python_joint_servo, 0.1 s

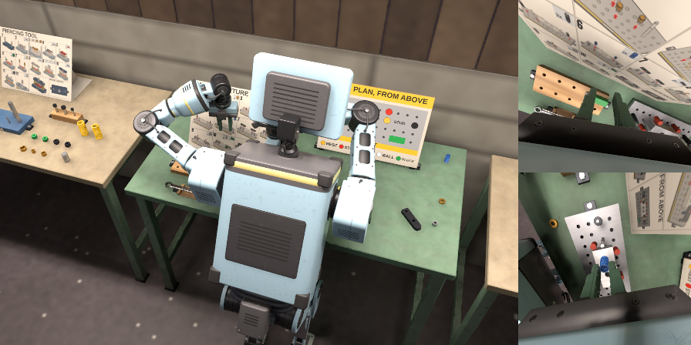R joints 141 -4 -80 108 111 -92 24, 281 92 164, 0 -1 -100, 100 0 0, 16. L joints 137 73 -79 126 -71 108 -111, 380 339 169, 0 0 -100, 23 -97 0, 30. Torso joints 345. Base. Camera -947 -322 1468, 64 25 -73, 33 -94 -4
right.servo_j([2.458, -0.074, -1.392, 1.888, 1.945, -1.609, 0.426])
right.gripper.move(0.016)
left.servo_j([2.385, 1.278, -1.383, 2.192, -1.241, 1.879, -1.937])
left.gripper.move(0.030)
torso.move(0.345)
base.move(0.000, 0.000, 0.000)

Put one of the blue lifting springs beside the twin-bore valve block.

right.servo_j([2.448, -0.133, -1.407, 1.820, 1.918, -1.598, 0.410])
right.gripper.move(0.000)
left.servo_j([2.385, 1.277, -1.383, 2.192, -1.240, 1.878, -1.936])
